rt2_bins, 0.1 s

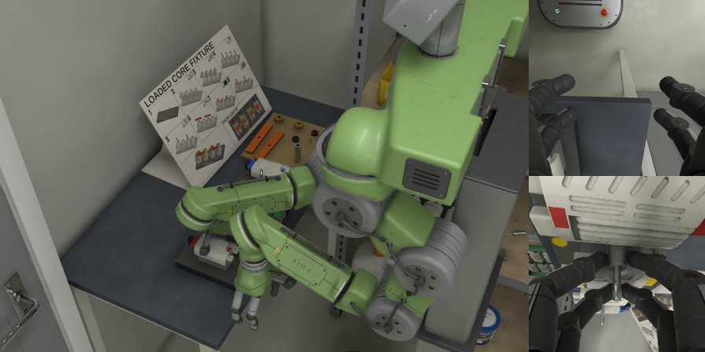R 459 8 84, 10 -56 -82, 98 17 -1, 17, tips 19 -16 147, 18 17 147, -18 9 147, -18 -6 147. L 276 198 102, -1 0 -100, 0 100 0, 80, tips 19 48 146, 18 -48 146, -18 -48 146, -18 48 147. Base. Camera -150 957 1355, 33 -63 -70, -89 -45 -2

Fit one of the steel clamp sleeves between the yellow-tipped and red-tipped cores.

0 128 128 129 128 128 128 205 128 124 128 128 131 128 128 133 128 128 123 128 128 128 128 128 128 128 93 128 128 128 128 128 128 128 128 128 128 128 128 128 128 128
